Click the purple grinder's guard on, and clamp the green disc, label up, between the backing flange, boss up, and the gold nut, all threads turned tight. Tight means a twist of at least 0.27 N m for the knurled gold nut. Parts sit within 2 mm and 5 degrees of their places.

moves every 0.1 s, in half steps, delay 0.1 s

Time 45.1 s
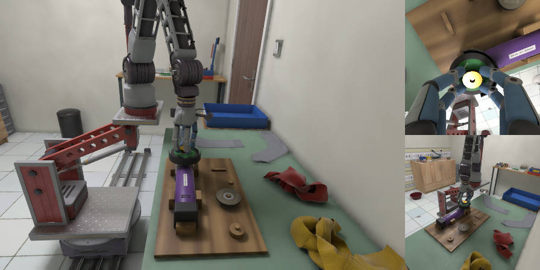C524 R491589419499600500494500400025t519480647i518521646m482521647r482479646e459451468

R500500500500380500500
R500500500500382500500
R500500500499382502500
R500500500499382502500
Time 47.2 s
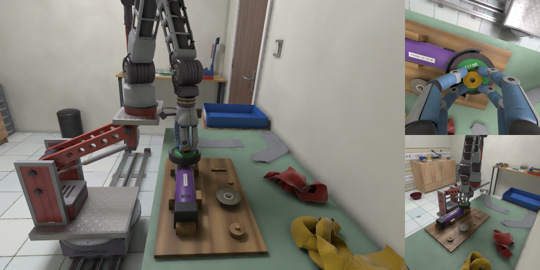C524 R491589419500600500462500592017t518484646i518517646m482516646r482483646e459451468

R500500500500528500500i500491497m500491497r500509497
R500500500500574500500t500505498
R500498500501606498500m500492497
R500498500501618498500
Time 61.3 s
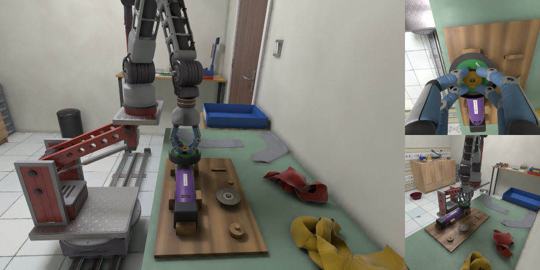C524 R491589419500600500598500481012t519487645i518514645m482514645r482486645e459451468

R500498500501620498500
R500498500501620498500
R500498500499620497500
R500498500499618497500
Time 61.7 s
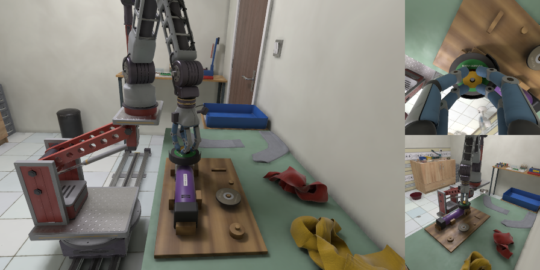C524 R491590419500600500546501411012t518486645i518514645m482514645r482486645e459451468

R500498500501618498500
R500498500501620498500
R500498500501620498500
R500498500501620498500
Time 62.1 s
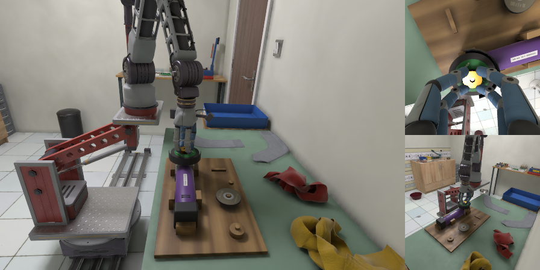C524 R491590419500600500459500409012t518486645i518514646m482514645r482486645e459451468

R500498500501620498500
R500498500499620497500
R500498500499618497500t500503499i500494498m500495498r500506498
R500498500501618498500t500501500i500500501m500499500r500501500
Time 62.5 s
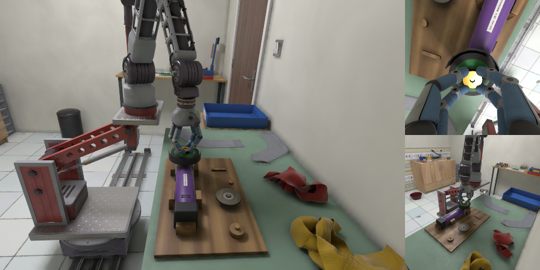C524 R491590419500600500403500475012t518486645i518514646m482514645r482486645e459451468

R500498500501620498500t500499500i500501500m500501500r500499500
R500500500501620498500
R500500500501592498500t500499499i500501499m500501499r500499499
R500500500500546500500t500499500r500499500
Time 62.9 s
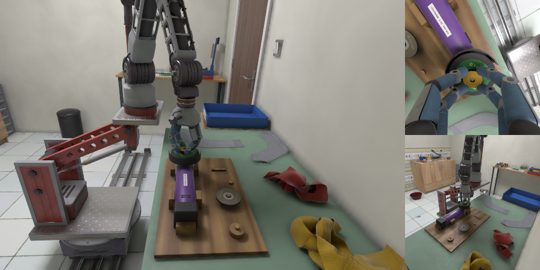C524 R491589419500600500419500558016t519484646i518516646m482516646r482484646e459451468

Rt500498500i500503500m500501500r500497500
Rt500498500i500503500m500501500r500497500
hold
R500500500500474500500t500500499i500501500r500499500
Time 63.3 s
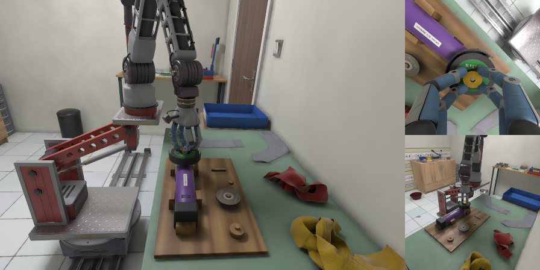C524 R491589419500600500426500567020t519482645i518518646m482518646r482482645e459451468

R500500500500430500500t500501500
R500500500499402502500t500499500i500501500m500502500
R500500500499392502500t500498502i500501501m500502501r500499501
R500500500499390502500m500502501
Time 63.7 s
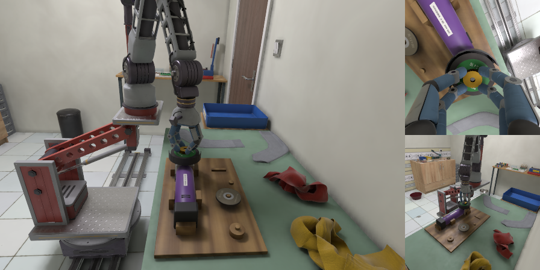C524 R491589419500600500402500519021t519482645i518519646m482519646r482481645e459451468

R498500499499390502500t500498501i500501501r500499501
R500500500499390502500m500501500r500499500
R500500500499390502500i500501500r500499500
R500500500499390502500t500499500
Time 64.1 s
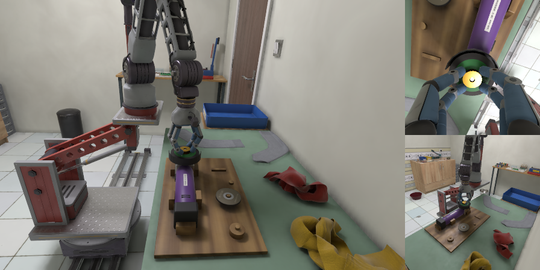C524 R491589419500600500420500440025t519480646i518520647m482520647r482480646e459451468

R500500500499390502500
R500500500499390502500
R500500500499390502500
R500500500499392502500
